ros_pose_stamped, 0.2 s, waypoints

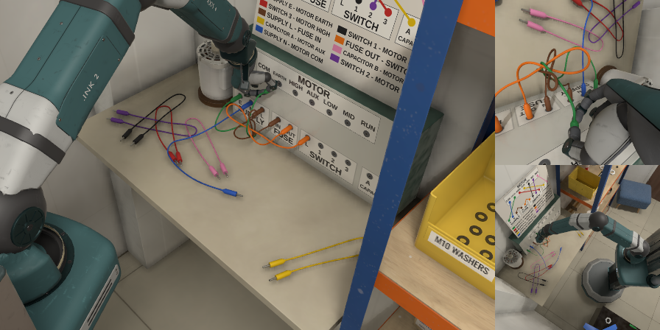R 731 -175 981, 43 -68 -59, 32 73 -61, 1, tips 19 35 106, 22 57 108, 6 46 62. Base. Camera -258 -393 1717, 69 19 -70, 27 -96 1
pose: {position: {x: 0.7311, y: -0.1745, z: 0.9813}, orientation: {x: 0.070, y: 0.890, z: -0.363, w: 0.268}}
gripper: {position: 0.0010}
thumb: {thumb_x: 0.0186, thumb_y: 0.0351, thumb_z: 0.1060}
index: {index_x: 0.0219, index_y: 0.0565, index_z: 0.1081}
middle: {middle_x: 0.0065, middle_y: 0.0455, middle_z: 0.0623}
base: {forward: 0.0000, left: 0.0000, turn_left: 0.000}

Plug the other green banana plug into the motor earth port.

pose: {position: {x: 0.7336, y: -0.1759, z: 0.9809}, orientation: {x: 0.071, y: 0.889, z: -0.363, w: 0.269}}
gripper: {position: 0.0000}
thumb: {thumb_x: 0.0196, thumb_y: 0.0511, thumb_z: 0.0970}
index: {index_x: 0.0219, index_y: 0.0405, index_z: 0.0981}
middle: {middle_x: 0.0065, middle_y: 0.0456, middle_z: 0.0627}
base: {forward: 0.0001, left: 0.0000, turn_left: 0.000}
